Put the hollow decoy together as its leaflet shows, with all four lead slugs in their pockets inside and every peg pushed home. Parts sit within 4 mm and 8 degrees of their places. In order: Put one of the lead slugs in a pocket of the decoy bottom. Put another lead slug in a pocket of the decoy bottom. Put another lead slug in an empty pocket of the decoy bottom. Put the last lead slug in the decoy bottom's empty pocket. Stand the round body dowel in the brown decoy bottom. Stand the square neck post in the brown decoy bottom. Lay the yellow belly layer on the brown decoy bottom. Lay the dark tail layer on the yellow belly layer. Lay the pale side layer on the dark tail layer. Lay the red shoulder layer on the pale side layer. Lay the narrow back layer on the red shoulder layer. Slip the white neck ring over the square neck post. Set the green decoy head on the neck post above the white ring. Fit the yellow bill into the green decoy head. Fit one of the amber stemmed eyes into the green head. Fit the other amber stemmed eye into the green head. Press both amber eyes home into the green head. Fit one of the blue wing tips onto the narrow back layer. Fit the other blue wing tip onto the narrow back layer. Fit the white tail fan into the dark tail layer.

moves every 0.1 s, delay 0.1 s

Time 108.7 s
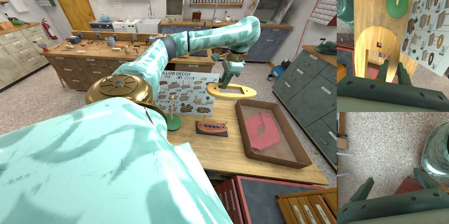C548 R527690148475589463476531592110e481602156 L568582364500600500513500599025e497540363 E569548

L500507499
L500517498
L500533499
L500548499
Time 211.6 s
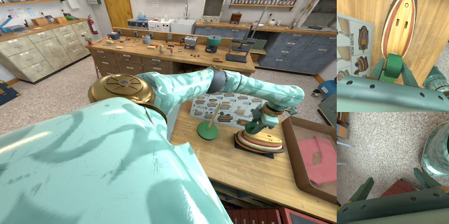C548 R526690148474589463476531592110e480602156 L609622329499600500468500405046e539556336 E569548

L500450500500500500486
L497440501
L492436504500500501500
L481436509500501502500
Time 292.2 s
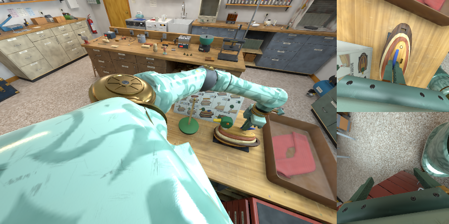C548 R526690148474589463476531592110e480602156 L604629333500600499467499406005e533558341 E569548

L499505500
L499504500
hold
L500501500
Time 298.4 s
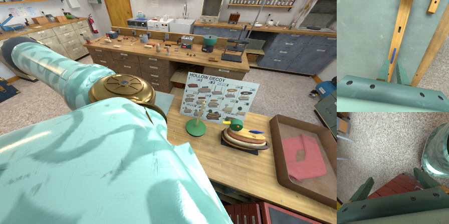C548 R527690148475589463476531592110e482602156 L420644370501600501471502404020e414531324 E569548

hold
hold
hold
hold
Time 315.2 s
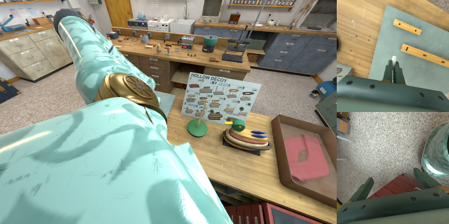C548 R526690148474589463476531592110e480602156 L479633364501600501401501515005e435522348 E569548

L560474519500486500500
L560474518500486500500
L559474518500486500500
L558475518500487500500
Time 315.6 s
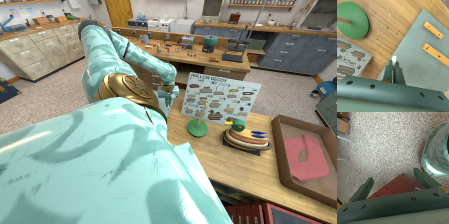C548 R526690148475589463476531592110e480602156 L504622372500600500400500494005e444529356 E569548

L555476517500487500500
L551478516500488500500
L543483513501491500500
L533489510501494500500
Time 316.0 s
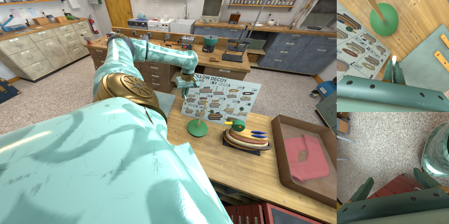C548 R526690148474589463476531592110e480602156 L528611379500600499403500475005e459540362 E569548

L521495507501497500500
L513500504
L507502502
L503501501
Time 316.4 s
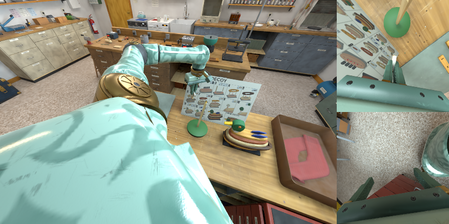C548 R526690148474589463476531592110e480602156 L539609383500600500405500470005e469546364 E569548

hold
L500500500
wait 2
L500500500500499500500 B500500496
B502498483
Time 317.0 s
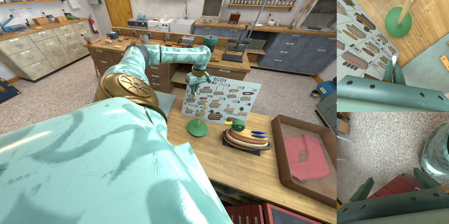C548 R526690148474589463476531592110e480602156 L540609383500600500405500470005e470547364 E569548

L500500500500500500500 B504496466
B505494450
B506493439
B507492434
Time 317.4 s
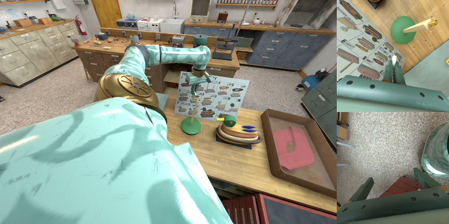C548 R526690148474589463476531592110e480602156 L540609383500600500405500469005e470547364 E569548

B507492436
B506493443
B504495454
B503497470
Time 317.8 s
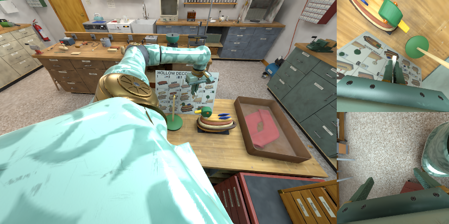C548 R526690148474589463476531592110e480602156 L539609383500600500405500469005e470547364 E569548

B502498486
B502500488
B504501475
B507502457
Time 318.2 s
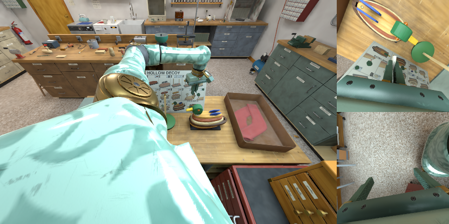C548 R527690148475589463476531592110e480602156 L540609383500600500405500469005e470547364 E569548

B510502444
B511502436
B511502435
L499499499 B510502439
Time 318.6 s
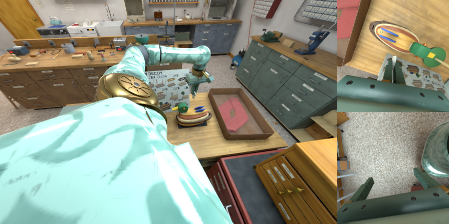C548 R526690148474589463476531592110e480602156 L539609383500600500405500469005e470547364 E569548

B508501449
B506501464
B503501482
hold
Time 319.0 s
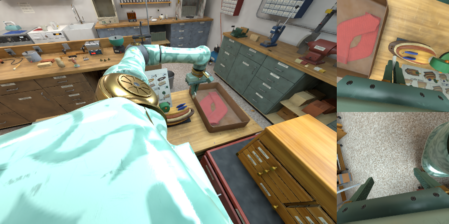C548 R526690148474589463476531592110e480602156 L539609383500600500405500469005e471547364 E569548

hold
hold
hold
L499508500
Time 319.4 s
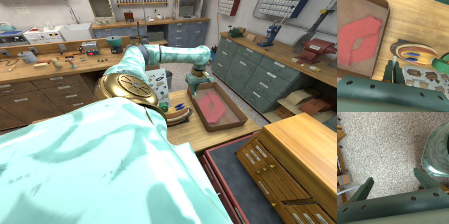C548 R527690148475589463476531592110e481602156 L539609383500600500405500469005e470547364 E569548

L497520499501499501500
L497537499
L499549500
L500548500
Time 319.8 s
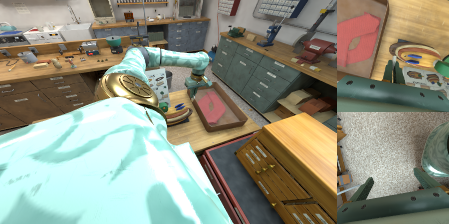C548 R527690148475589463476531592110e481602156 L539618383499600501405499468005e471549364 E569548

L500538500
L500523499
L499510499500500500500
hold
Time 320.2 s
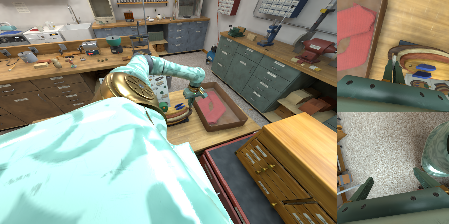C548 R526690148474589463476531592110e480602156 L539634383499600501405499468005e474555363 E569548

L500500500
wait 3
L501500500
L501502500501501500500
L501504500501502499500
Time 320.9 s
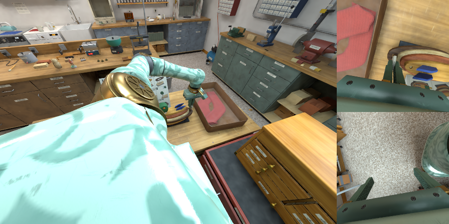C548 R526690148474589463476531592110e480602156 L539635383499600500405499468005e474555363 E569548

L500505500
L499505500500500500500
L500506500
L500506500
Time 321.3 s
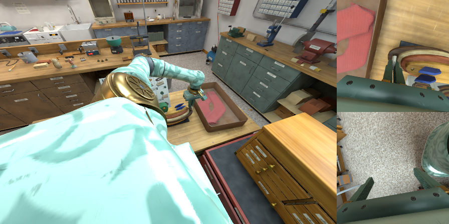C548 R526690148474589463476531592110e480602156 L539637383500600501405500470005e474556363 E569548

L500506500
L500505500
L500504500
hold
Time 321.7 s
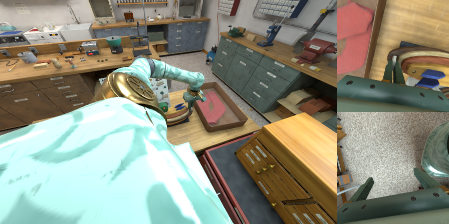C548 R526690148474589463476531592110e480602156 L539640383499600501405500470005e475557363 E569548

hold
L500501500500500500510
L500501500500500500508
hold
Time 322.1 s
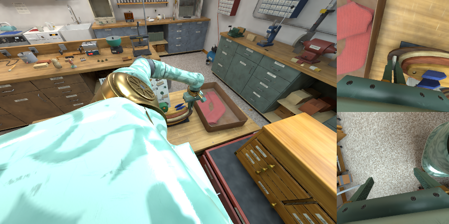C548 R526690148474589463476531592110e480602156 L539641383499600501405500470014e475558363 E569548

hold
L500496499
L500489499
L500477500
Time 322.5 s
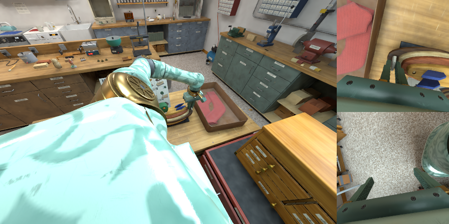C548 R526690148474589463476531592110e480602156 L539640383499600501405500470013e475558362 E569548

L500462500
L500454500500500500540
L500456500500500500540
L500465500499500500540
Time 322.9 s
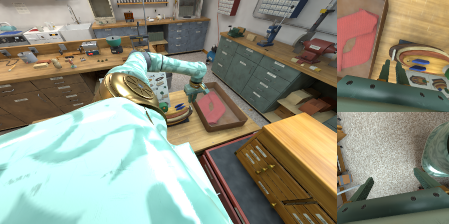C548 R526690148474589463476531592110e480602156 L539624383500600502405501470033e472552363 E569548

L500476500499500500521
L500486499
L500493500
L500497500
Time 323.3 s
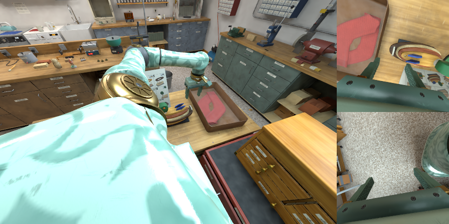C548 R526690148474589463476531592110e480602156 L539615383500600501405500470070e470548364 E569548

hold
hold
hold
hold
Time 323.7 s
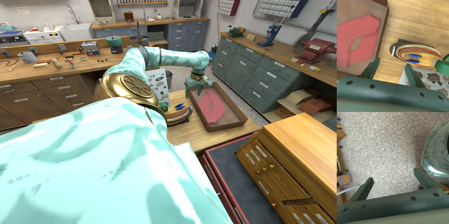C548 R526690148474589463476531592110e480602156 L539614383500600501405500470070e470548364 E569548

hold
hold
hold
L500499500
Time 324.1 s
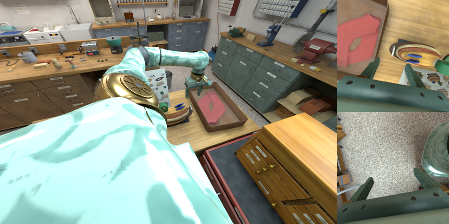C548 R526690148474589463476531592110e480602156 L539614383500600501405500470070e470548364 E569548

done
